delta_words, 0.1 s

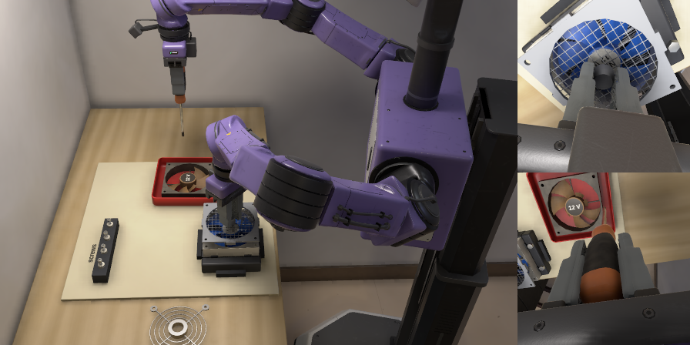R -173 684 1141, 1 100 -1, -5 1 100, 30. L -44 849 872, 0 100 0, 67 0 74, 21. Camera 948, 1 64 77, 100 -2 0

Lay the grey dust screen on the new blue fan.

R right 0 close 10 L left 2 down 9 near 2 tipaway 1 tipright 1 close 7
